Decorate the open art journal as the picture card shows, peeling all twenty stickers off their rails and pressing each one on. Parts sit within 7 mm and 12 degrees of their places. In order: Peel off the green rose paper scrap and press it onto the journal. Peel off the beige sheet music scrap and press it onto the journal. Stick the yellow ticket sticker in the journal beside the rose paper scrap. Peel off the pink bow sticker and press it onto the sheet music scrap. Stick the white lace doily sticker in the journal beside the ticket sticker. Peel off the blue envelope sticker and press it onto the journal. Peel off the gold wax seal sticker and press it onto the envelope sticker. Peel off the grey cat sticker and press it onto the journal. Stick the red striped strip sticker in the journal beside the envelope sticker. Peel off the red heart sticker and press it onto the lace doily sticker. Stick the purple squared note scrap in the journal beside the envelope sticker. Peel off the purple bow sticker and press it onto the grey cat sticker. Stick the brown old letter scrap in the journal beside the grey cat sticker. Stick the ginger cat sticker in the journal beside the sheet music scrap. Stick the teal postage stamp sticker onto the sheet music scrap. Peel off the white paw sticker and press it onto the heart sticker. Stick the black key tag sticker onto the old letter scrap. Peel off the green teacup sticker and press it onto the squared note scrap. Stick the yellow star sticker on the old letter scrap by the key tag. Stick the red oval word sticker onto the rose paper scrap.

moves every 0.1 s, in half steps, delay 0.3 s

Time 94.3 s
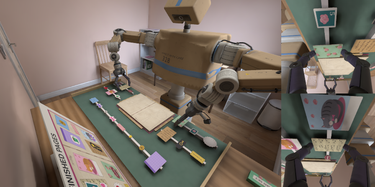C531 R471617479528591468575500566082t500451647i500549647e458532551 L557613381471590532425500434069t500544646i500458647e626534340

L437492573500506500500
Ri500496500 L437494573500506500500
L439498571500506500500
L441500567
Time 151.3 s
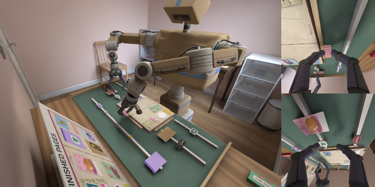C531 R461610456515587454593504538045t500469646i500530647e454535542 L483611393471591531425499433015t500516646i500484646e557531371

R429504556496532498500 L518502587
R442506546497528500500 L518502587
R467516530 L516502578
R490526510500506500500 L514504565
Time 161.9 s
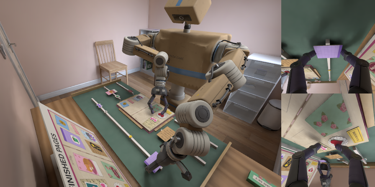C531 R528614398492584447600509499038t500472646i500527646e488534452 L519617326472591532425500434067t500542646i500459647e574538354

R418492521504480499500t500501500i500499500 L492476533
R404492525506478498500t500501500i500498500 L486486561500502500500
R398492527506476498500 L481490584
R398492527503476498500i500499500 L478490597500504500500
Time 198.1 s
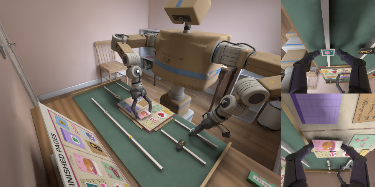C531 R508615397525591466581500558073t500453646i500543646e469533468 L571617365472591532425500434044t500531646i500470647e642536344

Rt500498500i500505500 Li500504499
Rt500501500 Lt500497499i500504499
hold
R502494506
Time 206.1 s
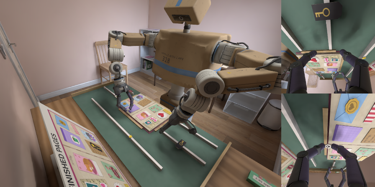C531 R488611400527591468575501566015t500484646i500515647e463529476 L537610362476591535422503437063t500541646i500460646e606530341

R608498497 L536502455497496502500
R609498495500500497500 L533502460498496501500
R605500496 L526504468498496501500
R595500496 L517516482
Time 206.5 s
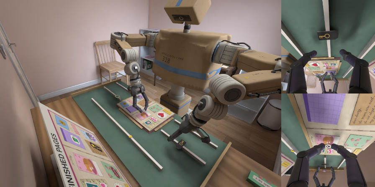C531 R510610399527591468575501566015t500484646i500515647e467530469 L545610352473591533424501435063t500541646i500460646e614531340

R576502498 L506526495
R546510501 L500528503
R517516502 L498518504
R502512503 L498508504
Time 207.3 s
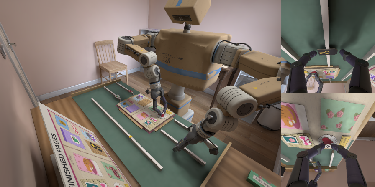C531 R535614397528591469575499566015t500484646i500515647e480534458 L549617346472591532425500434063t500541646i500460646e618534340

L500496503
R497498502
R496498501 L498494504
hold
hold
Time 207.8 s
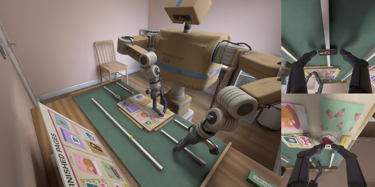C531 R534614397528591469575499566015t500484646i500515647e479534458 L550617346472591532425500434063t500541646i500460646e619534340

hold
L502498503
L504498502
hold
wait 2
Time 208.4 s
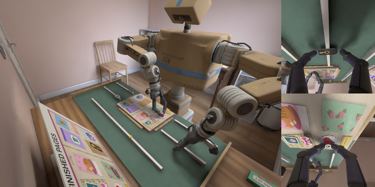C531 R534614397528591469575499566015t500484646i500515647e479535458 L549617346472591532425500434063t500541646i500460646e618534340

Rt500501500i500498500 Lt500495499i500505500
Rt500501500i500499500 L500498503
Rt500498500i500502500 Lt500495500i500505500
Rt500496500i500504500 Lt500499500i500501500
Lt500498500i500504500
Ri500503500 Lt500497500i500503500
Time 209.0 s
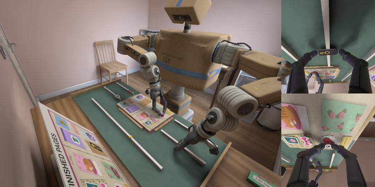C531 R534614397528591469575499566016t500484646i500516647e479535458 L550617346472591532425500434057t500537646i500463646e619534340

Li500504500
hold
R498492501497500502500 Lt500497500i500504500
R493486498495500506500
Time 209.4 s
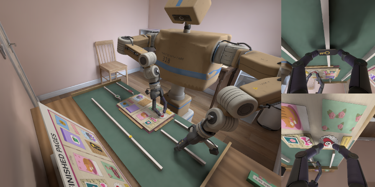C531 R534614397528591469575499566024t500480646i500520647e479535458 L550617346472591532425500434051t500534646i500466647e619534340

R487484492493500510500 Li500505499
R483490488488500514500e506482495
R483500488490500513500
R491506494493500508500
R497506500
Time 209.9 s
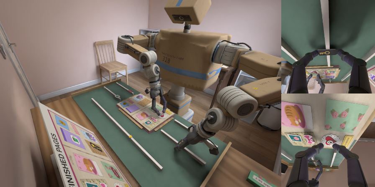C531 R533612396525591466575504566024t500480646i500520647e480533458 L550617346472591532425500434051t500534646i500466647e619534340

R501504504
Ri500501500
R500502503500500500500
Ri500502501
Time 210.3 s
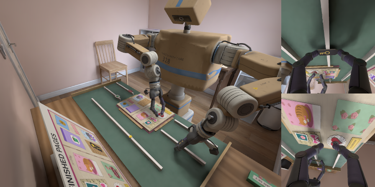C531 R530613394520590461574512566023t500480646i500519646e480532457 L550617346472591531425500434050t500534646i500467646e619534340

R500494503t500493500i500510501 L500494503
R500484503i500512501 L500492503
R488480511i500512501 L500484503e496486501
R467484530502500499500i500503500 L502472503
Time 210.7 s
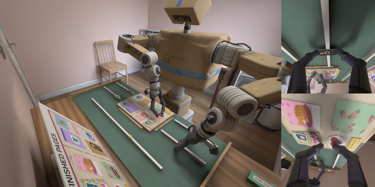C531 R530613394520590461574512566023t500479646i500519646e480532457 L550617346472591532425500434050t500534646i500467646e619534340

R446490545i500499500 L494470519
R432492556502500496500i500497500 L481482544500502500500
R423494561502500496500 L470490570500506500500
R421494562502500496500 L463492588500506500500
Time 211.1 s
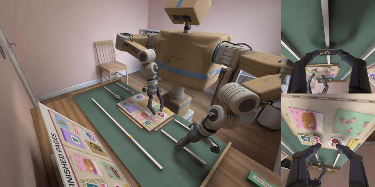C531 R526610397520590462574511566041t500473646i500530647e477530460 L550614346472591531425500434050t500534646i500467646e619532340

R424496562503500498500e448494574 L459490598500506500500
R426496561505500496500e455492574 L457492600501506502500
R425496559e461492577 L456492598501506502500
R423498563503500498500 L457494600500506500500
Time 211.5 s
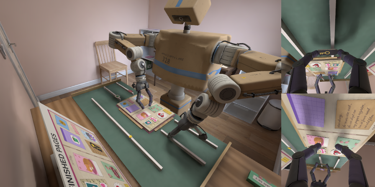C531 R510610409522590462575509566038t500473646i500527647e464530474 L543612361473591532423500436050t500534646i500467646e615532340

R424500562505500496500 L459494598500506500500
R423496561 L456494601501506502500e418496521
R424502562503498498500 L457498600503506500500
R426502561503498498500 L458496597500506500500
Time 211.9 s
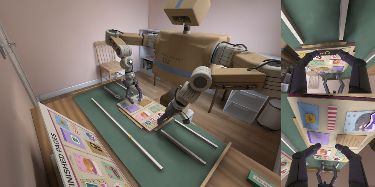C531 R494609421524590464575506566038t500473646i500527647e455529490 L533611381474591533420500439050t500534646i500467646e603533341

R423504561505500496500 L459498598500506500500
R425502559 L459498596
R429502556503500498500 L458500597501504502500
R439502549 L457500600501506502500
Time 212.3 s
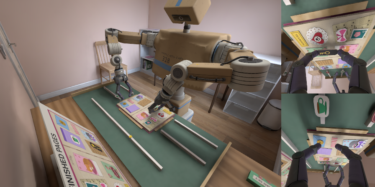C531 R478610433526590466575503567038t500473646i500527647e451528506 L524611401476591534418500443050t500534646i500467646e586533347

R458510534502500499500 L461500592501506502500
R480522517 L467500580501506502500
R498528504 L479506556
R504524499 L492514526
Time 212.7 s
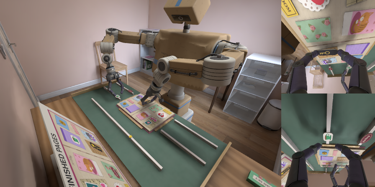C531 R463611444528590468575501566038t500473646i500527647e450529518 L514611421478591536416501446050t500534646i500467646e569534358

R503512498 L501516504498500501500
R504504499
hold
hold
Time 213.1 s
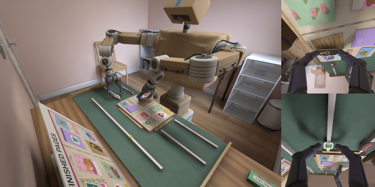C531 R462617445528590468575500566038t500473646i500527647e450532518 L510614431478591536415500448050t500534646i500467646e560537367

hold
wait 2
R505496496 L505498496
hold
hold
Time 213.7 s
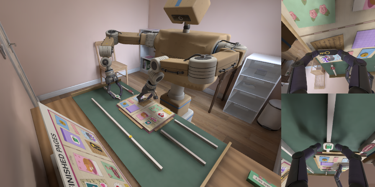C531 R462617445528590468575500566038t500473646i500527647e450532518 L510615431478591536415500448050t500534646i500467646e560537367

hold
Rt500503500i500496500 Li500503500
R503498500t500505500i500495500 Lt500499500i500501500
Ri500495500 L504498499t500501500i500499500
Rt500505500i500495500 Lt500503500i500497500
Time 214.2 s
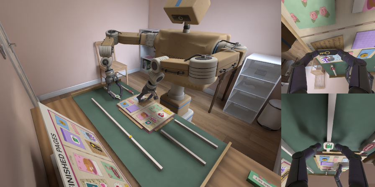C531 R462617445528590468575500566037t500473646i500527647e450532518 L510615430478591536415500448050t500534646i500467646e561537366

Rt500502500i500496499 Lt500505500i500496500
Rt500502500i500495499 Li500496500
Rt500502499
Ri500495499
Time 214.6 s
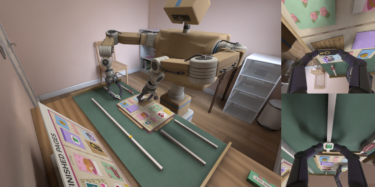C531 R462617445528590468575500566026t500479646i500522647e450532518 L510615430478591536415500448056t500537646i500464647e561537366

hold
L496492498
L488486491500500503500
L475484484498500507500
L463490478494500509500
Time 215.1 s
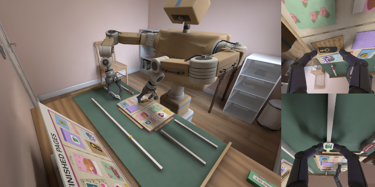C531 R462617445528590468575500566025t500479645i500521647e450532518 L510615430478591536415500448061t500539646i500462647e561537366

L467496480
L480500487498500504500
L494504495e497500502
R503496500e501496494 L499508498e497502502
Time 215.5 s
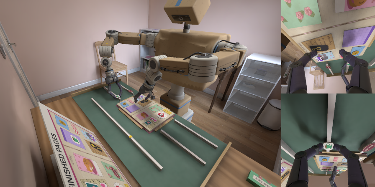C531 R462617445528590468575500566025t500479645i500521647e450532518 L504613426474591534415495448061t500539646i500462647e560535367

L503506500e497504502
Le498504501
hold
hold
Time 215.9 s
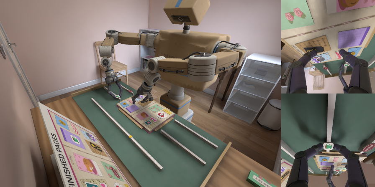C531 R462617445528590468575500566025t500479645i500521647e450531518 L502614425474590533415494448061t500539646i500461646e560535367

R503494500 L503488500t500496500i500503501
R503490500 L504476495498498501500t500488500i500512501
R503478500 L498474471498494501500t500488500i500512500
R506470498 L494484442500488500500t500487500i500512500
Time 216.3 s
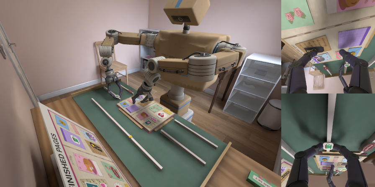C531 R462617445528590468575500566025t500479646i500520647e450532518 L502614425474590534415494448061t500539646i500462646e560535367

R518476487 L490492417502482499500t500496499i500505499
R530484473500502500500 L489494403503480498500t500496499i500505499
R538490461 L487494397503478498500t500498499
R545490456500504500500 L488494394502478499500t500496499i500504499
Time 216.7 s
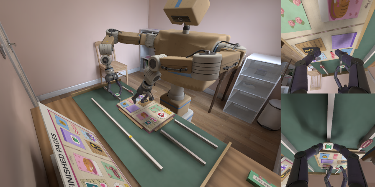C531 R463613444528590468575500566025t500479646i500520647e450530518 L501610417472591532418494443034t500525646i500474647e562533365

R548492454 L487496397502478499500t500499500i500502500
R550492453500502500500 L487496397502478499500t500499500i500503500
R550494453500502500500e508496444 L487498397502478499500t500502501i500499501
R550494453500504500500 L487500397500478500500t500499500i500502500
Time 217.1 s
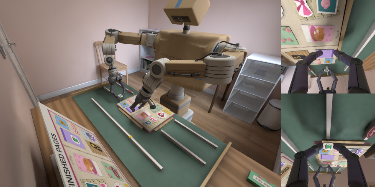C531 R470612437527591468576500565025t500479646i500520647e450530513 L498610396469590529427497431027t500522645i500478646e569533358

R547496452 L487502397502480499500t500500501i500499501
R548498454500504500500 L487504400500480497500
R548500451 L487502410499480498500i500499500
R546502455500504500500 L491504429500484500500
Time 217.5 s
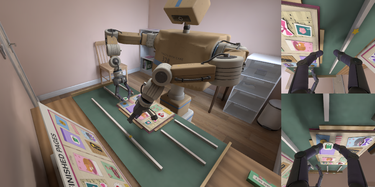C531 R480611427527591468577500563025t500479646i500520647e451529502 L495610374465590525439499421027t500522646i500479646e573533355

R543500460 L497516460500490500500
R536502468 L500528487
R521510482497502500500 L501528502
R508518494 L502520503
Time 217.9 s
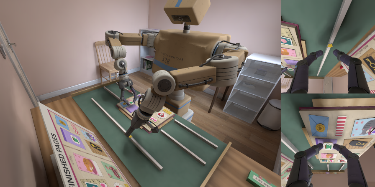C531 R490612417526591467579499562025t500479646i500520647e455530491 L493612357464590522448501414027t500522646i500478646e571533356

hold
R500504503 L502500503
hold
R502498503
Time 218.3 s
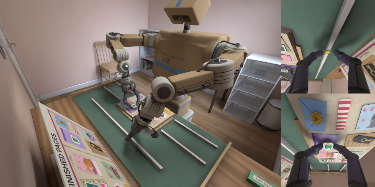C531 R493614413526590466579500561025t500479646i500520647e457532485 L493617356464591522449500414027t500522646i500478646e570537357

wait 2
L504498505
R500498503
hold
L502496503
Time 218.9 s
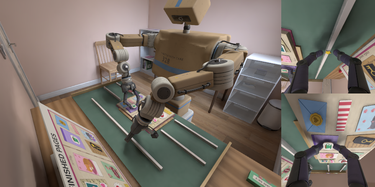C531 R493615413526590466579500561025t500479646i500520647e457533486 L493617356464591521449500414027t500522646i500478646e570537357

hold
hold
Rt500501500i500498499 Lt500494499i500505500
Rt500499500i500499500
Rt500498500i500502500 L504498502t500494500
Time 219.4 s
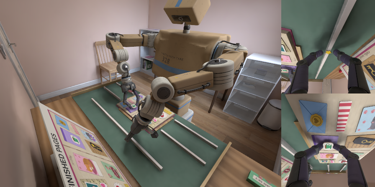C531 R493615414526590466579500561025t500479646i500520647e456533486 L493617356464591521449500414027t500522646i500478646e570537357

Rt500496500i500504500 Li500505500
Ri500504500 Lt500498499i500503499
Rt500498500i500504500 Lt500499499
Lt500496499i500504499
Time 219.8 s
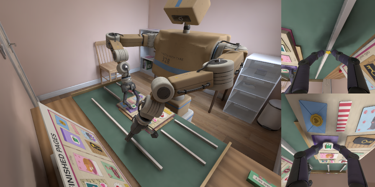C531 R493615414526590466579500561028t500477646i500521647e456533486 L493617356464591521449500414017t500517646i500483646e570537357

Li500503499
R506492505502500499500 L504496502
R512486509505500496500
R518484514507500492500
R524490519509500488500t500499500
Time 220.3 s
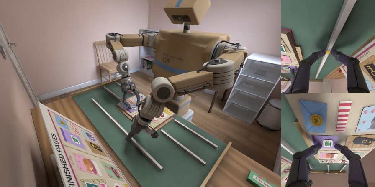C531 R493615414526590466579500561035t500475646i500526647e456533486 L493617356464591521449500414014t500516646i500485646e570537357

R522498516507500490500
R514506509
R505508504
hold
